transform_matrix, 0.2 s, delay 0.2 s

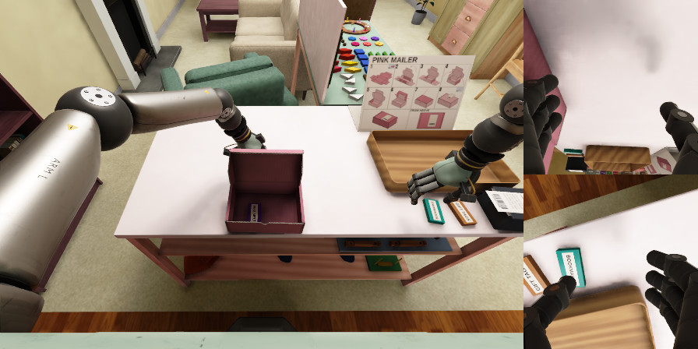R 483 -488 930, -1 1 -100, 19 98 1, 75, tips 0 -47 145, 23 46 147, 0 46 147, -23 46 146. L 665 -12 864, 0 -46 -89, 100 -2 1, 109, tips 0 64 145, 23 -63 147, 0 -63 147, -23 -63 147. Base. Head 0 52. Camera 131 -2 1482, 62 0 -79, 0 -100 0
right matrix: -0.981 0.192 -0.011 0.483 0.192 0.981 0.009 -0.488 0.013 0.007 -1.000 0.930; gripper: 0.075; thumb: 0.000 -0.047 0.145; index: 0.023 0.046 0.147; middle: 0.000 0.046 0.147; ring: -0.023 0.046 0.146
left matrix: 0.023 1.000 -0.004 0.665 0.887 -0.022 -0.461 -0.012 -0.461 0.007 -0.887 0.864; gripper: 0.109; thumb: 0.000 0.064 0.145; index: 0.023 -0.063 0.147; middle: 0.000 -0.063 0.147; ring: -0.023 -0.063 0.147
base: 0.000 0.000 0.000
head: 0.000 0.902

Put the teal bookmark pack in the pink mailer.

right matrix: -0.979 0.203 -0.004 0.494 0.203 0.979 0.002 -0.559 0.005 0.001 -1.000 0.898; gripper: 0.076; index: 0.023 0.045 0.147; middle: 0.000 0.045 0.147
left matrix: 0.022 1.000 -0.005 0.665 0.887 -0.022 -0.462 -0.012 -0.462 0.006 -0.887 0.863; gripper: 0.110; index: 0.023 -0.062 0.147
base: 0.000 0.000 -0.001
head: -0.002 0.902
